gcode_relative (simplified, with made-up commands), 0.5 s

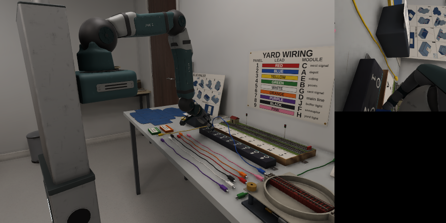R 634 54 56, 52 -41 -75, 69 71 9, 0, tips 14 37 124, 16 58 125, 7 45 64. Base. Camera -174 -684 417, 56 79 -24, 81 -59 -4

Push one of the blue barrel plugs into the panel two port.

G91 G1 X1.2 Y-1.4 Z-0.6 A1.2 B-1.1 C-0.8 S0.0
M100 (thumb) 1.1 5.4 -2.4
M100 (index) 1.9 -6.8 -3.6
